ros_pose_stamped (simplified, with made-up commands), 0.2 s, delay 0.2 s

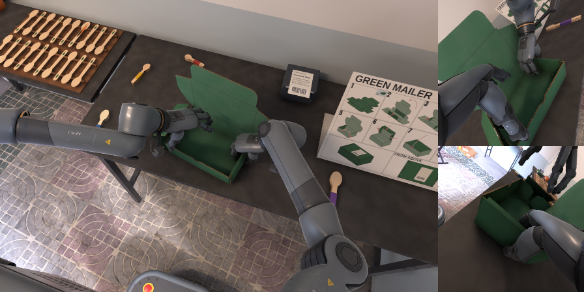R 624 -129 799, -3 3 -100, 6 100 3, 13, tips 16 32 124, 25 61 125, 6 61 125, -14 58 120. L 593 31 906, 9 -7 -99, -76 64 -11, 96, tips 17 21 117, 30 -112 121, 6 -115 120, -19 -115 116. Base. Camera 209 -184 1659, 45 15 -88, 32 -95 0
right_pose: {position: {x: 0.6237, y: -0.1291, z: 0.7993}, orientation: {x: -0.032, y: -0.999, z: -0.016, w: 0.018}}
right_gripper: {position: 0.0128}
right_thumb: {thumb_x: 0.0163, thumb_y: 0.0316, thumb_z: 0.1237}
right_index: {index_x: 0.0248, index_y: 0.0612, index_z: 0.1248}
right_middle: {middle_x: 0.0056, middle_y: 0.0606, middle_z: 0.1246}
right_ring: {ring_x: -0.0136, ring_y: 0.0579, ring_z: 0.1202}
left_pose: {position: {x: 0.5931, y: 0.0312, z: 0.9063}, orientation: {x: -0.423, y: 0.905, z: -0.049, w: 0.026}}
left_gripper: {position: 0.0960}
left_thumb: {thumb_x: 0.0167, thumb_y: 0.0207, thumb_z: 0.1173}
left_index: {index_x: 0.0297, index_y: -0.1122, index_z: 0.1208}
left_middle: {middle_x: 0.0056, middle_y: -0.1149, middle_z: 0.1200}
left_ring: {ring_x: -0.0188, ring_y: -0.1152, ring_z: 0.1164}
base: {forward: 0.0000, left: 0.0000, turn_left: 0.000}

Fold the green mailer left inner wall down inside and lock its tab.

right_pose: {position: {x: 0.6240, y: -0.1291, z: 0.7990}, orientation: {x: -0.032, y: -0.999, z: -0.016, w: 0.018}}
right_gripper: {position: 0.0106}
right_thumb: {thumb_x: 0.0170, thumb_y: 0.0335, thumb_z: 0.1231}
right_index: {index_x: 0.0248, index_y: 0.0596, index_z: 0.1242}
right_middle: {middle_x: 0.0056, middle_y: 0.0607, middle_z: 0.1247}
right_ring: {ring_x: -0.0133, ring_y: 0.0584, ring_z: 0.1203}
left_pose: {position: {x: 0.5941, y: 0.0549, z: 0.8986}, orientation: {x: -0.551, y: 0.832, z: -0.046, w: 0.035}}
left_thumb: {thumb_x: 0.0168, thumb_y: 0.0207, thumb_z: 0.1173}
left_index: {index_x: 0.0302, index_y: -0.1160, index_z: 0.1181}
left_middle: {middle_x: 0.0056, middle_y: -0.1155, middle_z: 0.1198}
left_ring: {ring_x: -0.0185, ring_y: -0.1152, ring_z: 0.1164}
